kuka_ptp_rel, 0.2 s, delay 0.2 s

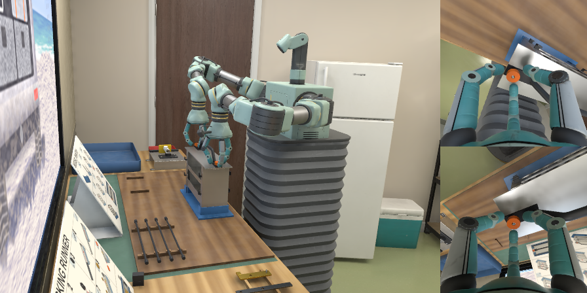R joints 115 34 -114 122 128 -86 69, 409 -141 232, 0 0 -100, 80 60 0, 38, tips 0 -27 146, 23 13 147, -23 13 147. L joints 91 39 -82 123 135 -119 -88, 405 152 231, 0 0 -100, 84 -55 0, 39, tips 0 27 147, 24 -14 147, -24 -14 147. Torso joints 451. Base. Camera 814 1435 611, -30 -93 -23, -95 30 4

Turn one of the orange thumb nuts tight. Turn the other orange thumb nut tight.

R: PTP_REL {A1 -3.49, A2 0.71, A3 4.63, A4 0.03, A5 0.85, A6 -4.84, A7 -20.66}
R: GRIP(37.6)
L: PTP_REL {A1 3.62, A2 -0.10, A3 -4.67, A4 0.11, A5 -1.50, A6 4.99, A7 20.61}
L: GRIP(38.4)
